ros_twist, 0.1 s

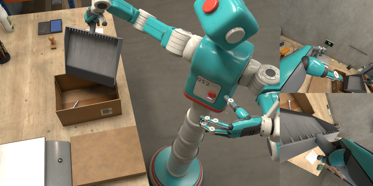R 59 -523 1259, -41 -3 -91, 56 -80 -22, 6, tips 11 20 83, 17 49 86, 4 24 69, -5 20 57, -13 24 59. L 333 66 1508, -27 -95 -16, -96 27 4, 63, tips 10 8 81, 14 -69 82, 3 -70 83, -8 -70 80, -19 -69 68. Camera 649 78 1958, -48 -30 -82, -55 83 1

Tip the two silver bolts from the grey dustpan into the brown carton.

right_twist: {linear: {x: -0.009, y: -0.008, z: -0.004}, angular: {x: 0.06, y: -0.14, z: -0.09}}
right_gripper: {position: 0.000}
right_thumb: {thumb_x: 0.000, thumb_y: 0.000, thumb_z: 0.000}
right_index: {index_x: 0.000, index_y: 0.000, index_z: 0.000}
right_middle: {middle_x: 0.000, middle_y: 0.000, middle_z: 0.000}
right_ring: {ring_x: 0.000, ring_y: 0.000, ring_z: 0.000}
right_little: {little_x: 0.000, little_y: 0.000, little_z: 0.000}
left_twist: {linear: {x: 0.000, y: 0.000, z: 0.000}, angular: {x: 0.00, y: 0.00, z: 0.00}}
left_gripper: {position: 0.063}
left_thumb: {thumb_x: 0.000, thumb_y: 0.000, thumb_z: 0.000}
left_index: {index_x: 0.000, index_y: 0.000, index_z: 0.000}
left_middle: {middle_x: 0.000, middle_y: 0.000, middle_z: 0.000}
left_ring: {ring_x: 0.000, ring_y: 0.000, ring_z: 0.000}
left_little: {little_x: 0.000, little_y: 0.000, little_z: 0.000}
